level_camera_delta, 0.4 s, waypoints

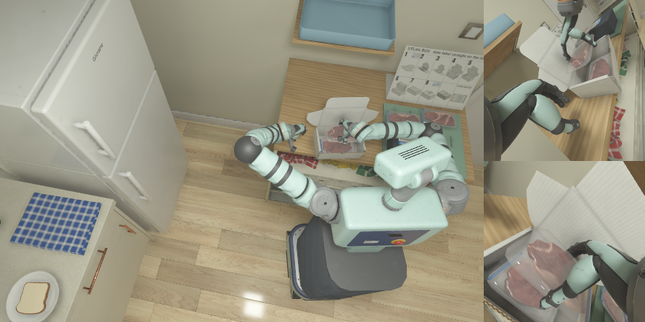R 457 1249 749, 0 100 0, -2 0 100, 81, tips 13 -10 103, 18 93 101, 4 92 105. L 247 1234 727, 13 98 11, -74 17 -65, 35, tips 13 -15 104, 18 -63 105, 3 -63 105. Base. Camera 2250, -1 90 44, 100 1 0

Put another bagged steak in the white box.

R501557494500500500494t498515502i500486504m500482502 L500500500t500500500m500501500 B500500500
